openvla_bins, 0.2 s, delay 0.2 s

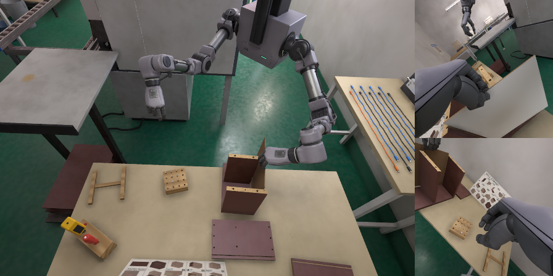R -211 -107 968, -3 64 77, 23 76 -61, 16, tips 15 31 124, 22 63 125, 5 62 125, -11 40 66, -27 37 60. L 256 103 934, -22 50 84, 94 35 4, 0, tips 15 -40 122, 21 -50 125, 5 -50 124, -11 -49 121, -28 -49 109. Base. Camera 1855, 3 -61 -79

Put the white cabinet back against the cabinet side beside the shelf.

128 128 128 128 128 128 43 128 128 128 128 128 128 128 128 128 128 128 128 128 128 128 129 129 127 128 127 130 0 128 128 128 128 128 128 128 128 128 128 128 128 128 128 128 128 128 128
